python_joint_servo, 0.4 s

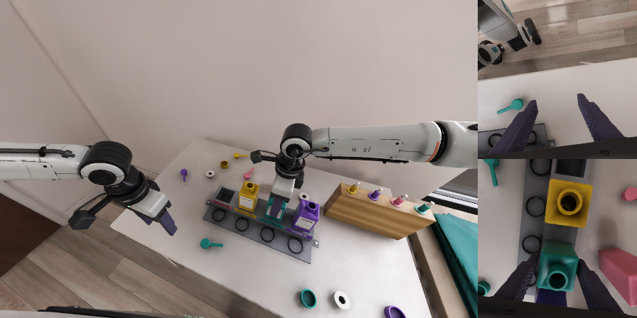R joints 94 27 -106 102 -90 75 1, 431 -90 114, 0 0 -100, 96 -28 0, 67. L joints 109 63 -123 134 84 -72 53, 320 250 128, 0 0 -100, 28 96 0, 72. Torso joints 395. Base. Camera 151 8 587, 71 7 -70, 10 -100 0
right.servo_j([1.632, 0.467, -1.858, 1.779, -1.570, 1.308, 0.020])
right.gripper.move(0.067)
left.servo_j([1.901, 1.105, -2.153, 2.341, 1.473, -1.262, 0.925])
left.gripper.move(0.072)
torso.move(0.395)
base.move(0.000, 0.000, 0.000)

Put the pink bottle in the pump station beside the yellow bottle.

right.servo_j([1.654, 0.472, -1.842, 1.788, -1.548, 1.330, 0.019])
right.gripper.move(0.072)
left.servo_j([1.901, 1.106, -2.153, 2.342, 1.473, -1.262, 0.925])
